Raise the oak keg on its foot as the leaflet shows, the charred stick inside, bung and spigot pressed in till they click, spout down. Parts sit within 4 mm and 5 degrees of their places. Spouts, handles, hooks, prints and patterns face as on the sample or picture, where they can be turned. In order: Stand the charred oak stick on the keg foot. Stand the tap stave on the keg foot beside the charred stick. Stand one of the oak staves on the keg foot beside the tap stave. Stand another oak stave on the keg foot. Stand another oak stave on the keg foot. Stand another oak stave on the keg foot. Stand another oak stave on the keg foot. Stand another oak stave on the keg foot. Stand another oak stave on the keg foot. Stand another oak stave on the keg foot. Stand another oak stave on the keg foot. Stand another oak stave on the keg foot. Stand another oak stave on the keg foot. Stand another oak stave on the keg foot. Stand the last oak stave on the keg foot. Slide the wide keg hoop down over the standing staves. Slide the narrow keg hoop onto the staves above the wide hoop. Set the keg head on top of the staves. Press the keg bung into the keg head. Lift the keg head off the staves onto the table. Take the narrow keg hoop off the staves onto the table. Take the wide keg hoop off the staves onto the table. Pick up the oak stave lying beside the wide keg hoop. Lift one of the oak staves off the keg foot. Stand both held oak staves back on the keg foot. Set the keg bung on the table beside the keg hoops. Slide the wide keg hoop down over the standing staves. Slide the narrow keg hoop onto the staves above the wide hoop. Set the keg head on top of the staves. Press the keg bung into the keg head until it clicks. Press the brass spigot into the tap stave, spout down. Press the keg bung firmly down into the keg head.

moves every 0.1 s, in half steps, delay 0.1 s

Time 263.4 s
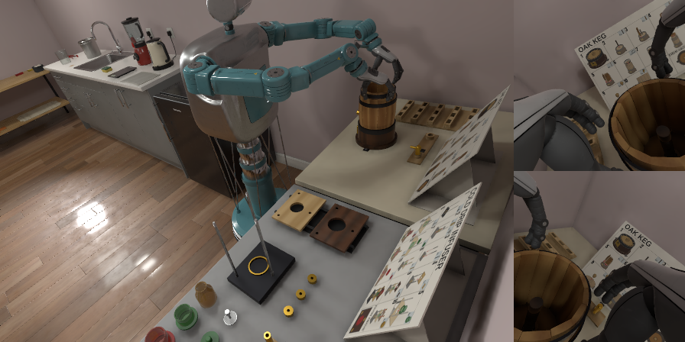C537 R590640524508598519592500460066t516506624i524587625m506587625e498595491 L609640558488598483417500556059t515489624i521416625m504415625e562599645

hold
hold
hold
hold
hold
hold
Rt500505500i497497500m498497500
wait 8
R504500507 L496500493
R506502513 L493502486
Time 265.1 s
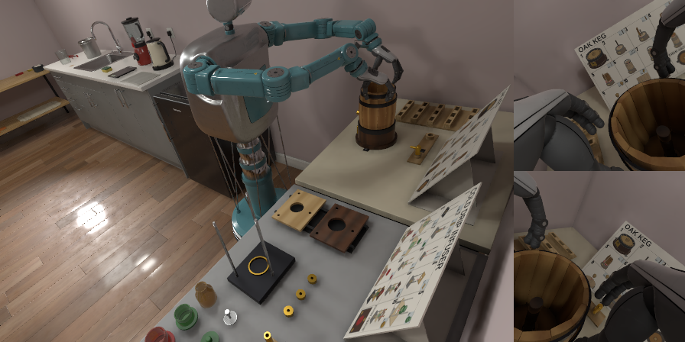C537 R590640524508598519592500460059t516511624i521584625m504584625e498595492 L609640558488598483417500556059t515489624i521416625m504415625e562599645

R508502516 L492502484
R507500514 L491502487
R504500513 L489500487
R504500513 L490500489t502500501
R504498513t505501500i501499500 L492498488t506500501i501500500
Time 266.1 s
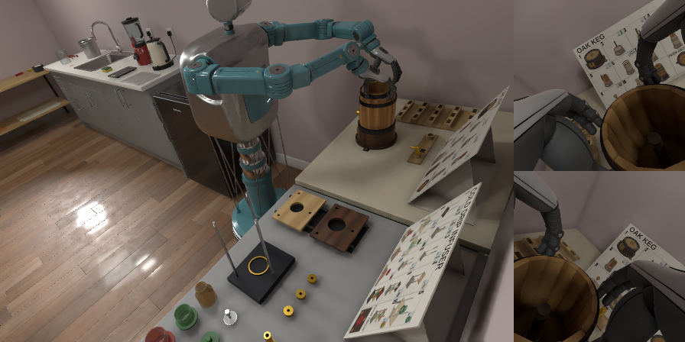C537 R592640527507598518592501462061t511508624i522585626m504584625e500593495 L606640555489598483416500554062t513492625i522415625m504415625e562599643

R501488515504502498500 L494490487497502499500e503492496
R500486518504506498500 L494488483496504500500
Rt502501500i497498499 L492492484496504502500
Rt503501500i495497498 Lt498499500i497501500
Rt505502500i495496497 L490496485t496499500i496501500
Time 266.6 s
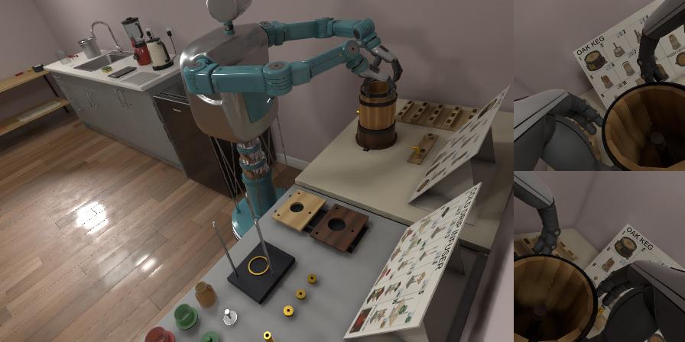C537 R592639527508598518592500460060t510510624i521585626m504584625e500591495 L607639555489598484417500556059t518490624i523416625m504415625e563598643

Rt513503500i498495497 Lt494498500i495501500
Rt519507500i501496499 Lt502497500
Rt524510500i505497502 Lt510496500i502502500
Lt518495500i506503500
hold
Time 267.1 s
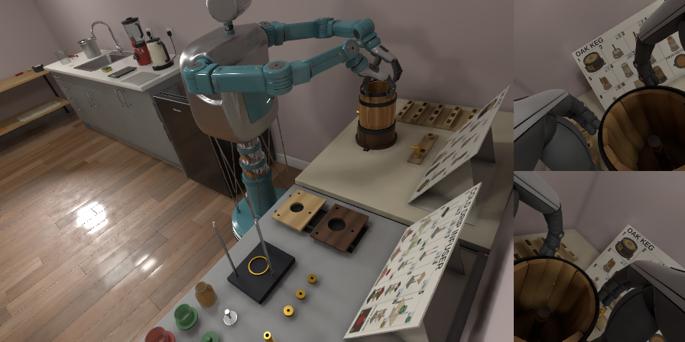C537 R592639527508598519592500460060t516508624i521583625m504584625e500591495 L607638554489598483417500555059t507489623i518414625m504415625e563598643

Rt499505500i501503501 Lt510500501i504502500
Rt498507500i500505501 Lt514500501i503504500
Rt499509500i499505501 Lt518500501i502506500
Rt506510500 Lt522497500i502507500
Rt516510500i500496499 Lt521493500
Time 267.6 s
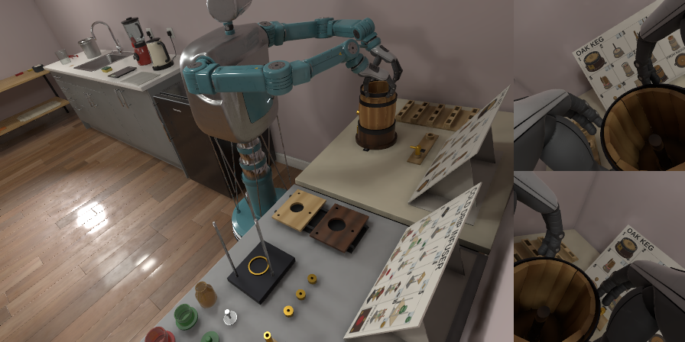C537 R592639527508598519592500460061t506511624i520589626m504584625e500591495 L606639554489598483417500555062t515493625i522416625m504415625e563598643

Rt525509499i501491498 Lt518489499i500506500
hold
hold
Rt511496501
Rt515494501
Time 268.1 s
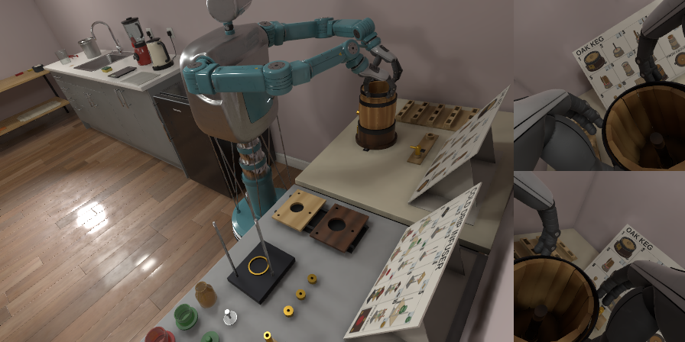C537 R592639526508598518592500460057t511513623i521584624m504584625e500591495 L607639555489598484417500556062t519493625i522417625m504415625e563598643

Rt519494501
Rt525498501
Rt529504500
Rt531511498
Lt497497499i499496500
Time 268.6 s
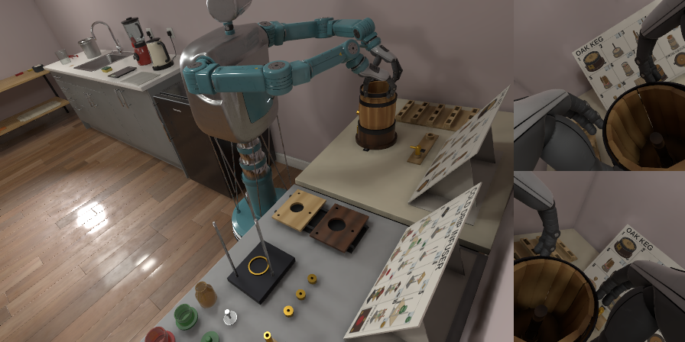C537 R592639526508598518592500460065t514503625i521582624m504584625e499591494 L607639555489598484417500556059t517491625i522419625m504415625e563598644

Rt504513499 Lt496495499i498494500
Rt498513499 Lt498495499i498494500
Rt491513499 Lt507496500i500499500
Rt495508499 Lt515495501i503506500
Rt498503500 Lt522494500i504510500
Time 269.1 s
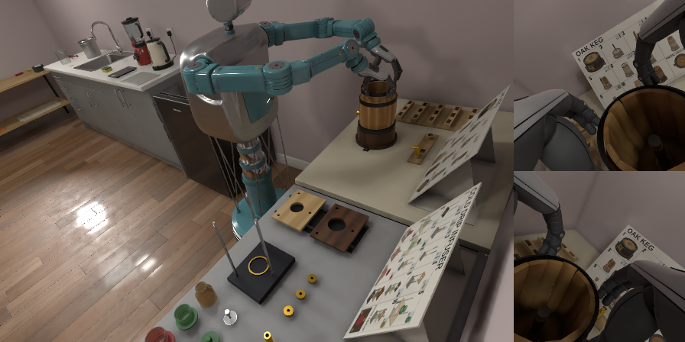C537 R592638527508598519591500459058t509512624i520585624m504584625e500591495 L606639554489598483417500556063t509491623i519410625m504415625e563598643

Rt502499500
hold
Lt499493501
Lt497488501
R500496513 L496494491t496483500
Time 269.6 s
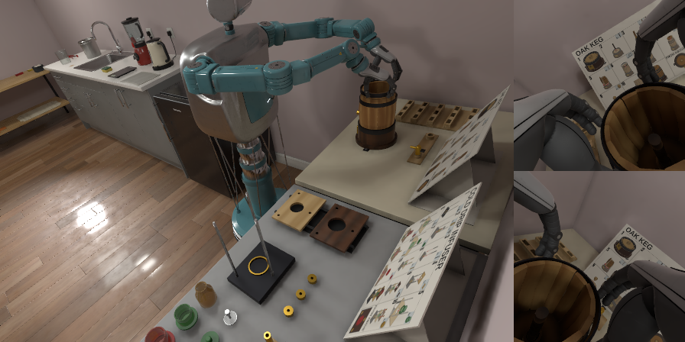C537 R592638527508598519591500459060t506510623i520585624m504584625e500591495 L606639554489598483417500556064t514494624i522415625m504415625e563598643

R501492511 L496492491t501480500
R501486511 L496488491t507481499
R501484511 L494484492t514486498
R502482513 L494480492
R500480513 L496478491
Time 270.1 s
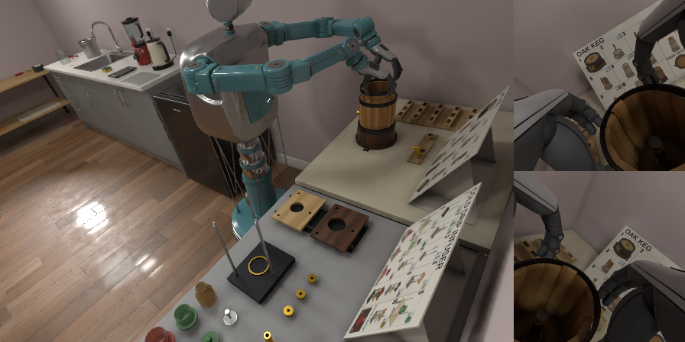C537 R592636527508598519591500459061t506508623i520584624m504584625e500590495 L606636554489598483417500555054t509483624i522414625m504415625e563597643

R501478515 L495478489t510510500
R501476515 L495478489t514515500
R501480515 L495480489t519515500
R502484513t508504501 L496484491t523508499
Ri500498500 L496490491t523498499
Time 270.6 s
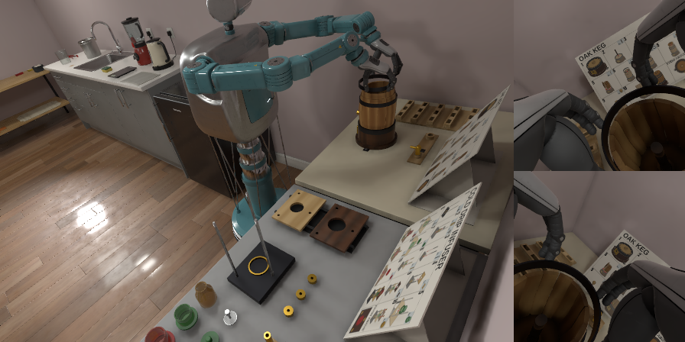C537 R592632528508598519591500459061t502508622i521584624m504584625e500588496 L606632554489598483417500556068t514500624i522419625m504415625e563595642

Rt511503501i500499500 Lt520488499
Lt514487500
Rt512501501 Lt509488500
Rt512500501i501497500 Lt504490500
Lt501490500
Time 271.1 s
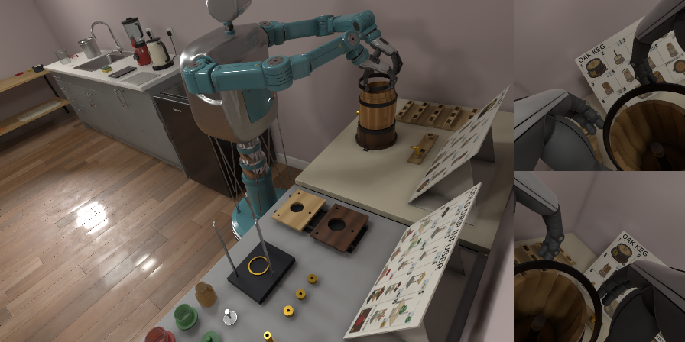C537 R592631527508598519592500460061t501509622i520585624m504584625e500588495 L606631554488598484418500557065t518498624i522419625m504415625e563595642

R500500500500500500500 L500500500500500500500t500491500
Lt502494500
Lt504495500
Rt505502500
Lt506497500
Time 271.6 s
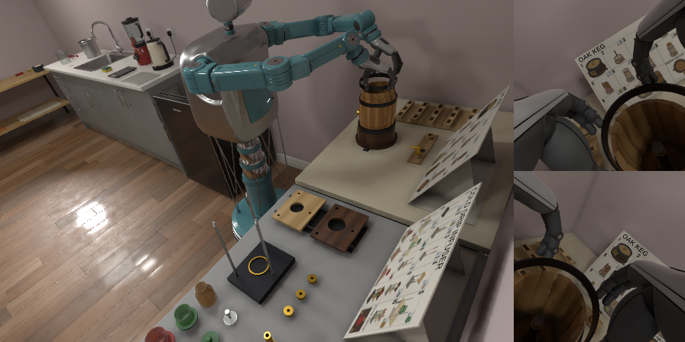C537 R592631527508598518592500460061t507508623i521583624m504584625e500588495 L606631554489598484418500557062t513493624i522417625m504415625e563595643

hold
R501496511t505502500 L494496492498498501500
R499494516504502498500 L491494487
R497494513 L489494483
R495496503 L488496475t505496500
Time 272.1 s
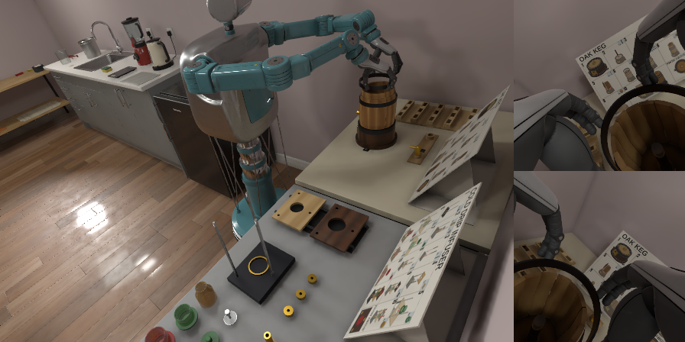C537 R592631527508598519591500459060t504509622i520584624m504584625e500588495 L606631553489598484417500556063t512494623i521417625m504415625e563595642

R489498487502498499500 L480496465496498502500t507497500
R485498474502496499500 L475496454t509497500i501502500
R479498461502496499500 L468496440497498499500t512498500
R471498450502496499500 L461498430499496498500t515499500
R466498441502494499500 L456496419498496501500t516499500
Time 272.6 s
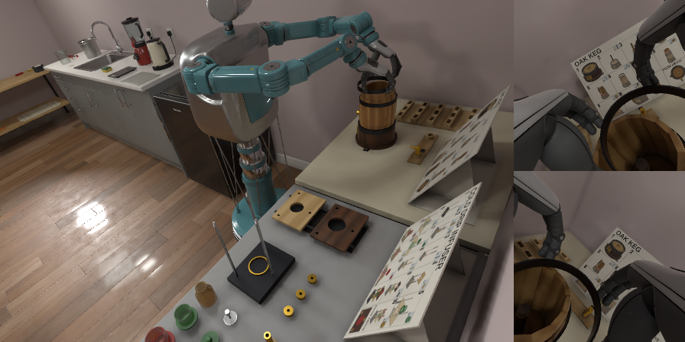C537 R587631517508598519592500461060t504509622i520584624m504584625e495589483 L600631543489598483415500553063t512494623i521417625m504415625e565596634

R464498435e461500435 L453496414498496501500
R463496434503494501500e458498438 L452496412498496501500t505497500
R463496434503494501500e456500443 L452496412498496501500t505496500
R464496433502494499500e454500447 L454494411497494499500
R464498433502494499500 L452496412497494499500t509495500
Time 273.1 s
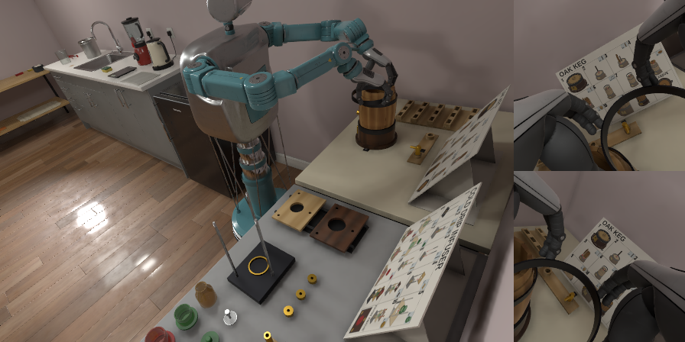C537 R577630496508598519594500465060t504510622i520585624m504584625e483589466 L589630523490598483414500550063t511495623i521418625m504415625e566596616

R465504435 L454502416498496501500t513494500e490496420
R468512440503494501500 L456510419498496501500t515493500e487498424
R470524448 L459524427497496499500e484506432
R473538455502496499500 L463538434497496499500
R478554464502496499500 L469552442
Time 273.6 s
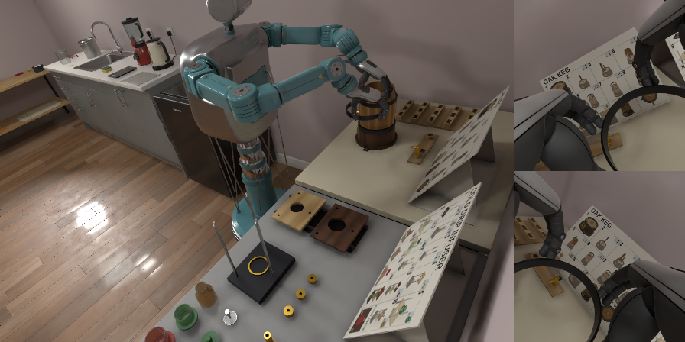C537 R568635478507598519595500468060t504510622i520585624m504584625e471593457 L580635505490598483412500547063t512494623i522417625m504415625e563598598

R481568471 L472566449t506493500
R487580478502496499500 L475580454496496502500t507493500
R488588481502496499500 L477586458t508493500
R488592484 L478588460497496499500t511494500
R488590484e491536504 L478590460t514494500e467536461
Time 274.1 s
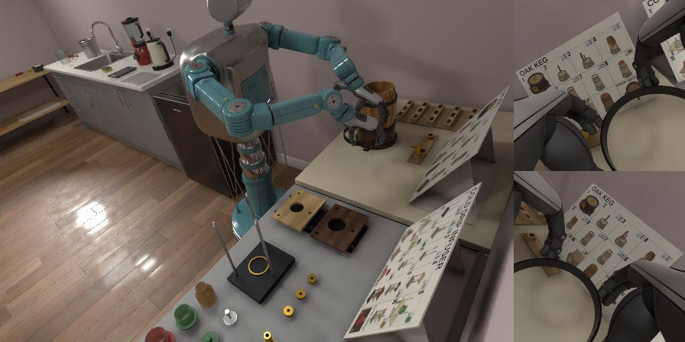C537 R564657468506598519595500469060t504510622i520585624m504584625e465603455 L575656495490598482411500546063t511494623i521417625m504416625e556608589

R488592484502496499500 L478590460t516495500
R488592484 L479588461
R488592486 L479588461496496502500
R491588487502496499500 L479586461t506494500
R491582491 L480578463
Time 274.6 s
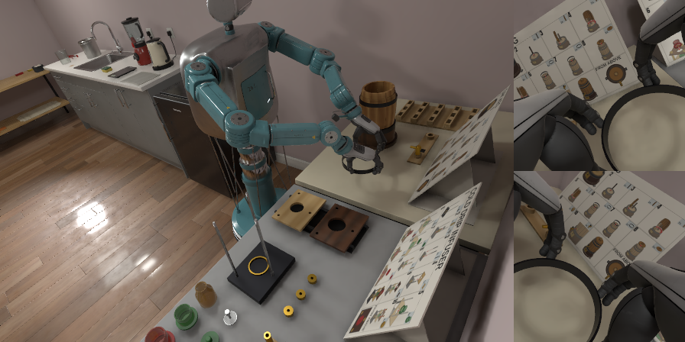C537 R560680460506598519596500471060t504510622i520586624m504584625e464613458 L571680488490598482410499545063t512494623i522417625m504416625e546618579

R494572496 L482568469497498499500t507494500
R498558501 L486554476t511495500
R501546506 L488542481t515496500
R503534510 L491532487t517496500
R504528513 L492524488
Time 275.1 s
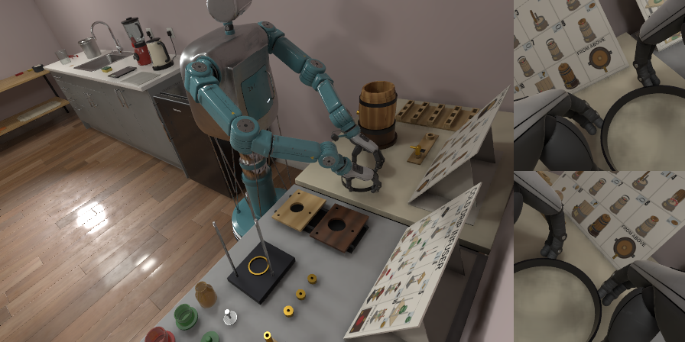C537 R558695457506598519596500472060t505510622i519586624m504584625e466620463 L569695484491598482410500544063t512494623i522417625m504416625e535623571

R505518515 L492514488t507495500
R505512515 L492506488t507494500
L492500488t508494500
Lt512495500
Lt514496500
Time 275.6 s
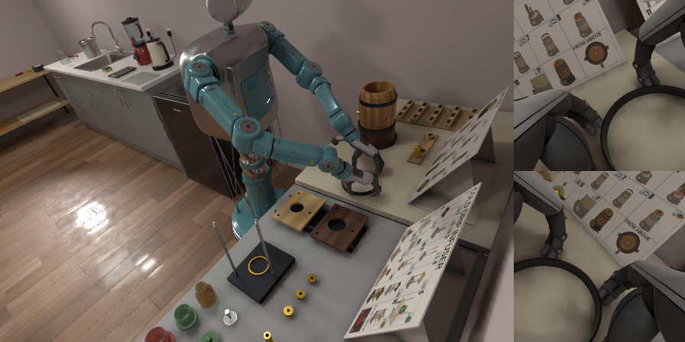C537 R558698457506598519596499472060t504510622i519586624m504584625e467622465 L569698484491598482410500544063t511494623i522417625m504416625e532623569

Lt516496500
L494498492
R503500510 L495496498
R499500503 L498496505t506495500
R496500496 L503496510t505494500
R495498489 L504496513t503495500e523498520
R495496485i501496500 L506496517t502497500e524498522
